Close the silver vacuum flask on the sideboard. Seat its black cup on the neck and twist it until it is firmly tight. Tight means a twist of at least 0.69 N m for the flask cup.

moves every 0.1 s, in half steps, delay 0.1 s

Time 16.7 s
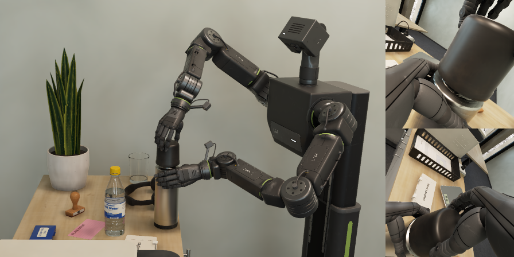C516 R486645695489599507451500413066t511500605i517577606m503580605r489576602l477576591e513575782 L482671696419534548553506585081t512511603i518411604m503418605r490416602l477418589e582664642

R493502496499626502500t504545492r501491501e504530411 Lm500505500r500504500
R492504498502626501500e518524399 Lm500505500r500504500l500502501
R494504499502624501500e536518389 Lt500481504i499508502m500504500r500501500l500501500
R496504500503622499500e560508380 Lt501461504i499518504m500507500r500499500
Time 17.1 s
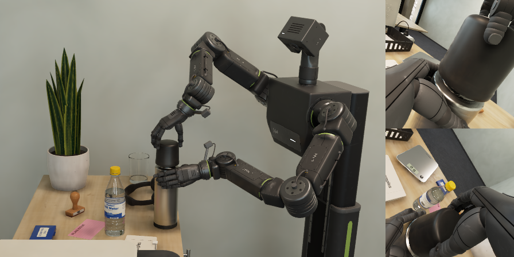C516 R484645694496599512404499470066t511499605i517576606m503580605r489576602l477576591e514578768 L482671696419534548553506585081t512513602i518410604m504423605r490421602l477419590e582664642

R496506502503610499500e581500379 Lt502447498i499526503m500512498r500499500
R498504503500592500500e591498386 Lt503453497m500516498r500509500
R502502501500558500500e568502422 Lm500517498r500511500
R503502499497530501500 Li500519502
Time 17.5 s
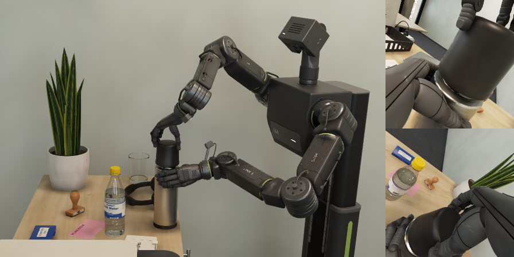C516 R482646694504599513407499536066t513500605i517577606m503580605r489576602l477576591e526578748 L483671696419534548553506585070t512503605i517419606m504421606r490420602l477423591e582664642

Lr500508500
hold
hold
R501498503500500500500
